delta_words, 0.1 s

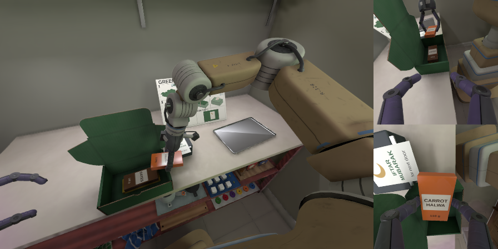R -73 402 276, -25 97 -4, 15 0 -99, 56, tips 0 -36 146, 0 36 146. L -390 347 124, 73 56 38, 34 17 -92, 60, tips 0 39 147, 0 -38 146. Base. Head -26 40. Camera 1321, 0 64 76, 100 0 0

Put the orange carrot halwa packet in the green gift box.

R left 43 up 1 near 14 ccw 5 close 15t500512498i500483497 L right 0 open 1t500500499i500499501 B500500500
